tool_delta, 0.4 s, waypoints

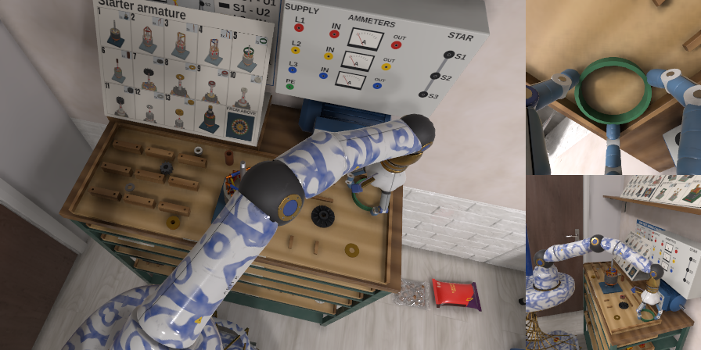R 302 768 381, -1 100 0, -4 0 100, 82, tips 0 -50 146, 42 24 147, -43 24 147. Base. Camera 797, 4 87 48, 100 -4 0

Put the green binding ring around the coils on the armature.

R501499490500500500482t500526495i471483492m530482491 B500500500
